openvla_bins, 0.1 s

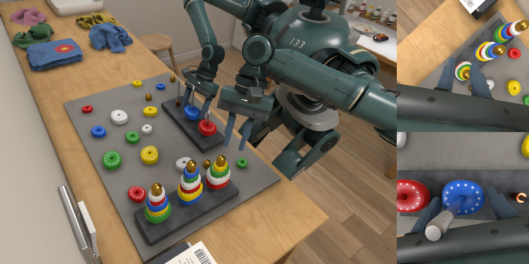R -19 -80 986, -32 86 40, -73 -50 47, 76. L 83 24 628, -20 91 35, -93 -29 21, 25. Base. Camera 700, 6 -72 -69

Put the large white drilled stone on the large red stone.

128 125 126 128 128 128 176 128 128 128 128 128 128 57 128 128 128
